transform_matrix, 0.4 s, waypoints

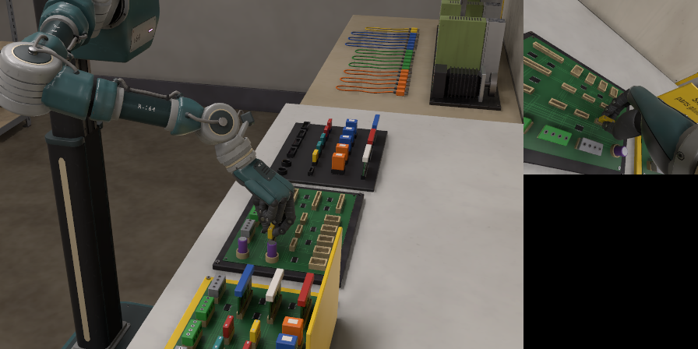R 521 -368 54, -1 1 -100, 99 -11 -1, 3, tips 15 36 125, 25 53 126, 6 55 125, -11 43 56, -22 42 51. Base. Camera 792 -1431 697, -24 87 -44, 96 26 0
matrix: 0.106 0.994 -0.010 0.521 0.994 -0.105 0.014 -0.368 0.013 -0.011 -1.000 0.054; gripper: 0.003; thumb: 0.015 0.036 0.125; index: 0.025 0.053 0.126; middle: 0.006 0.055 0.125; ring: -0.011 0.043 0.056; little: -0.022 0.042 0.051
base: 0.000 0.000 0.000

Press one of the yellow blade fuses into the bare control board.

matrix: 0.105 0.994 -0.011 0.521 0.994 -0.105 0.013 -0.367 0.012 -0.012 -1.000 0.036; gripper: 0.000; thumb: 0.020 0.062 0.114; index: 0.021 0.039 0.120; middle: 0.005 0.044 0.119
